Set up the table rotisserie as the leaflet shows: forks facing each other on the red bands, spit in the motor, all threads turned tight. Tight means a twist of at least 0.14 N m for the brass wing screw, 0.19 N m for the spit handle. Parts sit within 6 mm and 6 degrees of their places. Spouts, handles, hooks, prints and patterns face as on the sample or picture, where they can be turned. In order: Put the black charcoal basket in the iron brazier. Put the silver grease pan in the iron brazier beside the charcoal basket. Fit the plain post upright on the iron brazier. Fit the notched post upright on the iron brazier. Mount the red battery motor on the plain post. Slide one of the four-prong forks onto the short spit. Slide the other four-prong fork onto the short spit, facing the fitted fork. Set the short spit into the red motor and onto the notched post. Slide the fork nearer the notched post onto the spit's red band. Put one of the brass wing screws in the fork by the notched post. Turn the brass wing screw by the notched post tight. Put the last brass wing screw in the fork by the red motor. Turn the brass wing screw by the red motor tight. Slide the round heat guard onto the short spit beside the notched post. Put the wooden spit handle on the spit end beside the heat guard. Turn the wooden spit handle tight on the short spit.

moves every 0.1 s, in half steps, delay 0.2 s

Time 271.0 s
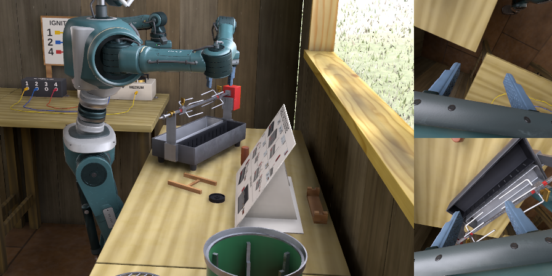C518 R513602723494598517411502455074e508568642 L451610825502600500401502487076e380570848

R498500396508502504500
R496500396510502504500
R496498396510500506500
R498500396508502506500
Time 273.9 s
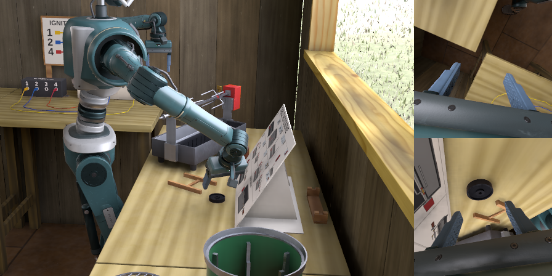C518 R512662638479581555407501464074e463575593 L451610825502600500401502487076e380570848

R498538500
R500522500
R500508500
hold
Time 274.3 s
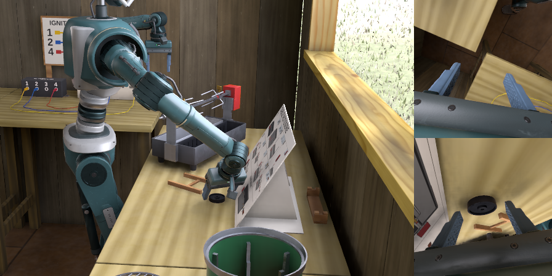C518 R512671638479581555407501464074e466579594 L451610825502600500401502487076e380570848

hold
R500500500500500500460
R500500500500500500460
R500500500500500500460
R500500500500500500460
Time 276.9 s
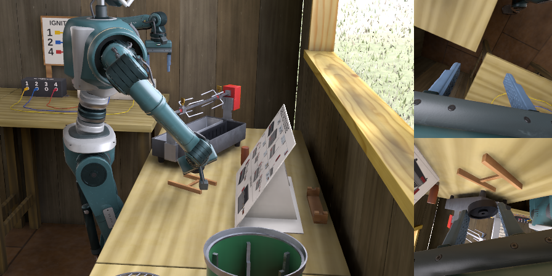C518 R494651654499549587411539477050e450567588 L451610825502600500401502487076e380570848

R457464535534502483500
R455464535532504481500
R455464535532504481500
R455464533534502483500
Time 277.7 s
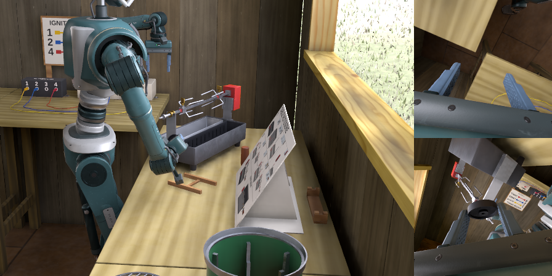C518 R476636668510501599424565507050e449567588 L451610825502600500401502487076e380570848

R453464533534502483500
R453464531534502483500
R453466529532502483500
R463472525526502485500e522538513
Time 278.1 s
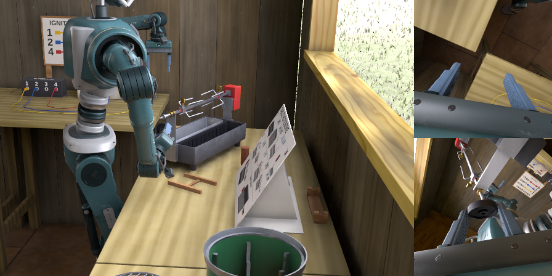C518 R466629675510475596433570525050e456573590 L451610825502600500401502487076e380570848

R474480517518502490500
R484490508510502494500
R496496504504500498500
R500500500
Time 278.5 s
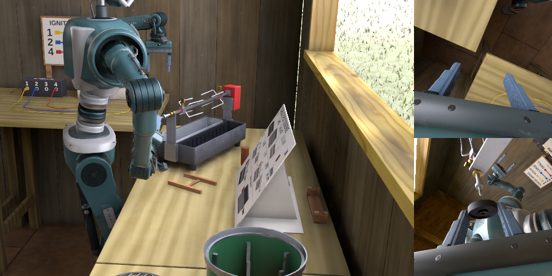C518 R459623680509458590440570538050e461581592 L451610825502600500401502487076e380570848

R500500500
R502500502
R510500516
R519500530
R519500532
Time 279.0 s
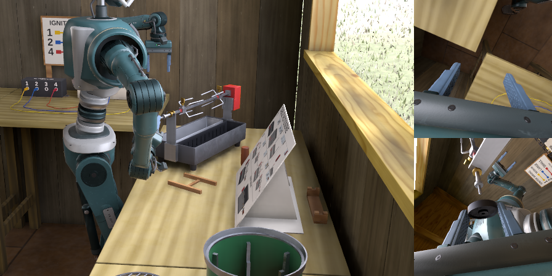C518 R458623680509458590440570539050e461582593 L451610825502600500401502487076e380570848

R515500524
R512500518
R510500514
R506500508
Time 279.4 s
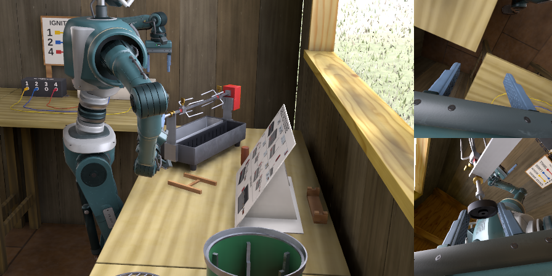C518 R462623686509458590440570539050e464585594 L451610825502600500401502487076e380570848

hold
hold
R504500506
R508500512
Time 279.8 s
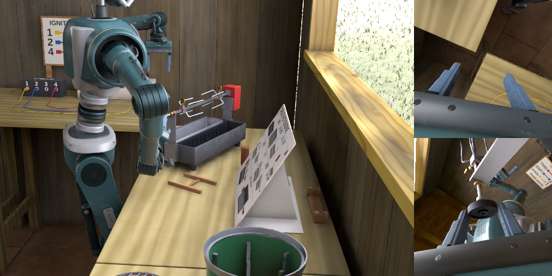C518 R463623688509458590440570539050e464586595 L451610825502600500401502487076e380570848

R510500516
R510500516
hold
hold
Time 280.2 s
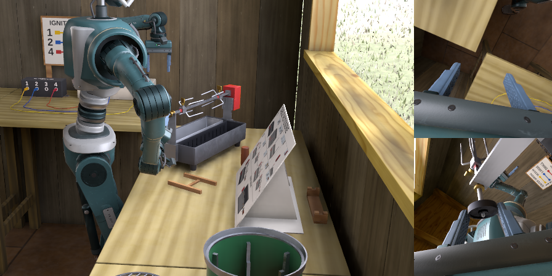C518 R465623690509458590440570539050e465587595 L451610825502600500401502487076e380570848

hold
R500500500500500500524
hold
hold
hold
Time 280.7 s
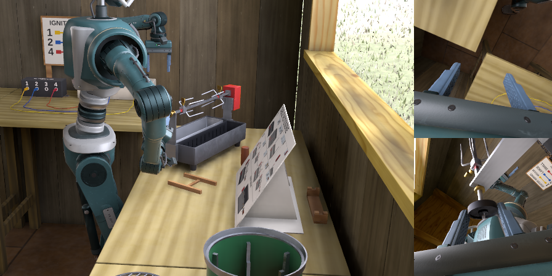C518 R465623691509458590440570539050e466587596 L451610825502600500401502487076e380570848

hold
hold
hold
hold
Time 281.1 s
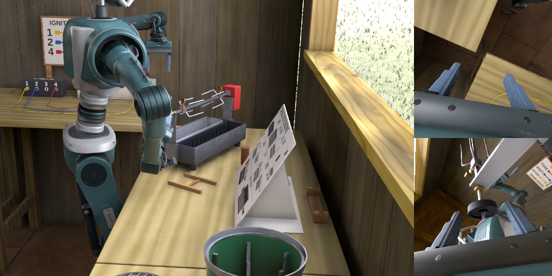C518 R465623691509458590440570539074e466587596 L451610825502600500401502487076e380570848

hold
hold
R498500496
R494500490
R488500480
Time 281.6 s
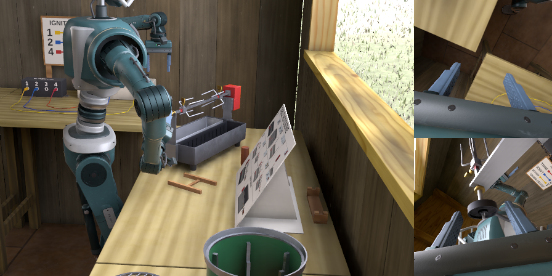C518 R465623691509458590440570539074e466587596 L451610825502600500401502487076e380570848

R483500472
R481500472
R485500476
R490500484
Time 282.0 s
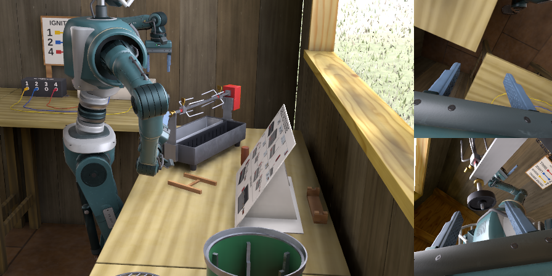C518 R463623686509458590440570539074e464585594 L451610825502600500401502487076e380570848

hold
hold
hold
R498486502496496494476 L508494480498500500534
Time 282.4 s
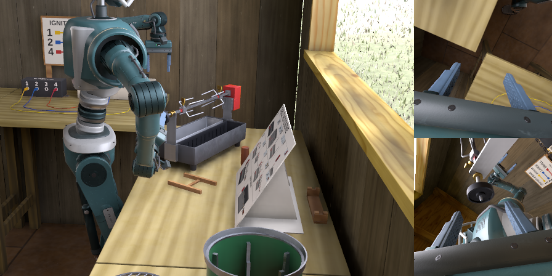C518 R461623683509458590440570539074e462584593 L451610825502600500401502487076e380570848

R498470502490492488500 L519486458494500498500
R498452502484488482500 L534478433490500498500
R496438502481484478500 L540472415486500498500e560440505
R498434502479482473500 L544470405484500496500e566436502
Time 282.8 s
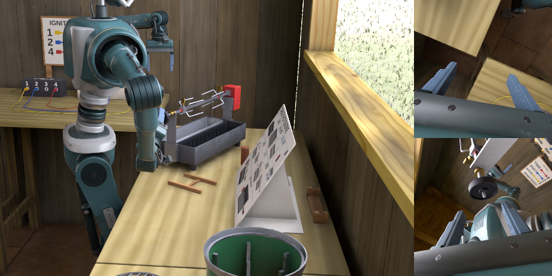C518 R460619684503462592443575533059e460579592 L454608819502600497401502487092e382568849

R500436502481482474500 L546468403484500496500
R506444504481482474500 L546470403484502496500
R516454506479482475500 L546468403484502496500
R526464511479482475500 L546468405484500496500e571446480
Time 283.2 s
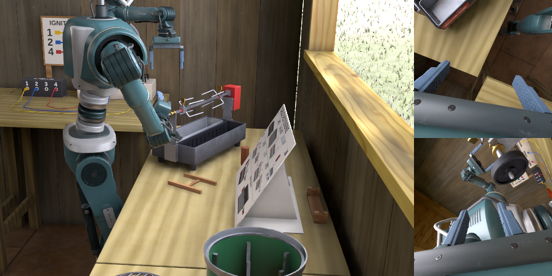C518 R460605684485477596455588514050e447563588 L463602799504599487401502488110e396555850

R532472513479482473500 L546468403484500496500e571448474
R542480515479482473500 L546468403484500496500e571454470
R550488517481484476500 L546468403484500496500e571460466
R558496519481484476500 L546468405484500496500e569464464
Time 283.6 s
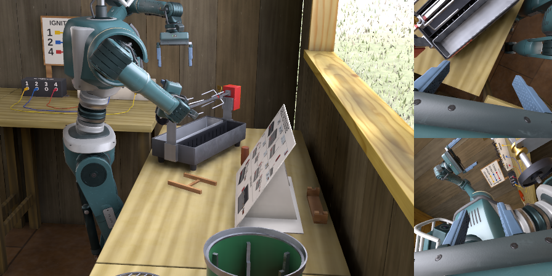C518 R464598686471495596470595496050e441557588 L470596781506597478401503488110e412543845

R562504519479482475500 L546468403484500496500e567468460
R566506522479482473500 L546466403484500496500e565470456
R568508522481484474500 L546466403484502496500
R570506522481484474500 L546468405484502496500
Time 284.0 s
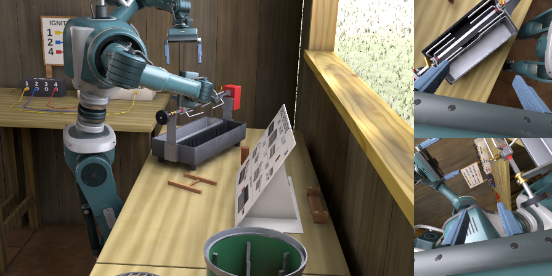C518 R478597691459519589493597476050e450564588 L481589758508594466401504488110e427535837

R568506522479484475500 L544470409484500496500
R568508522479484475500 L538474425486500496500
R568508520479482473500 L525480445490500498500
R568508520479482473500e577518552 L513490472494500498500
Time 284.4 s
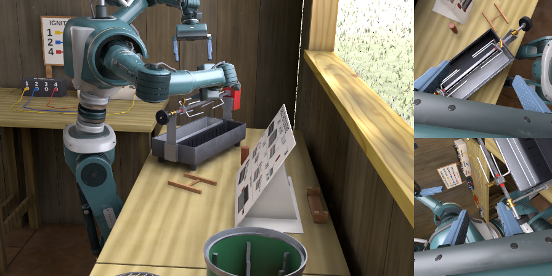C518 R492598695454540579515591462050e466574594 L490582738510589456401505489110e441531827

R568510520479484473500e573506556 L504496492
R564518518479484473500
R560524515479482473500
R556532513479482473500
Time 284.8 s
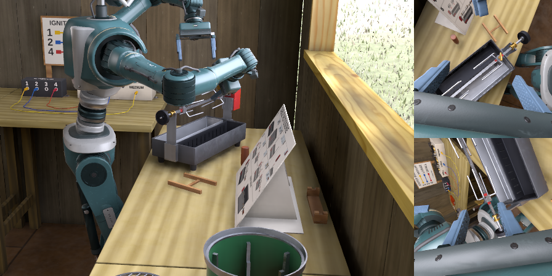C518 R506600699454561565537579452050e483578605 L492580733510588453401506489110e445530822

R550538511479482473500
R544546509479482473500 L500500500
R542552507479484473500
R538560505479484473500
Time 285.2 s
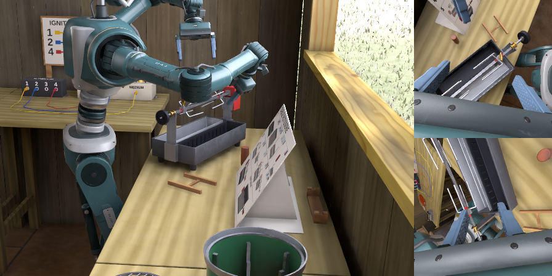C518 R518607702460578548558562447050e494579616 L492580733510587453401506489110e445530823

R534566505479482473500
R530570503479482473500
R530572503479482473500
R530572503479484473500
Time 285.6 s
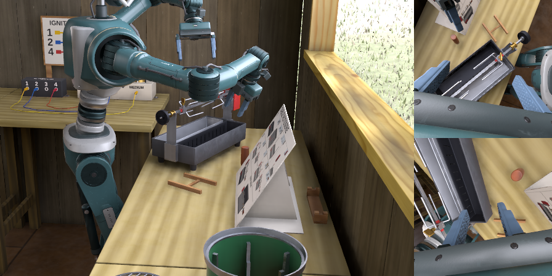C518 R526621703471591530575541448050e499580624 L492580733510587453401506489110e445530823

R530572503479484473500
R530570503479482473500
R530568503479482473500
R524556503483486478500e509506524
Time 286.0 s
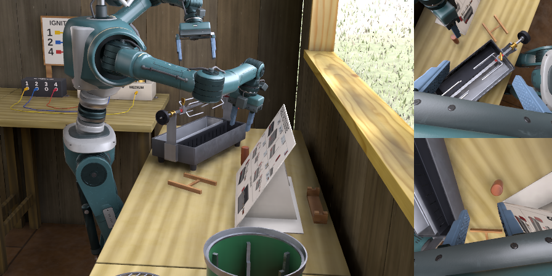C518 R532636704487598512586518453050e502583631 L492580733510587453401506489110e445530823

R518540500488490484500
R510518500
hold
R500500500500500500500
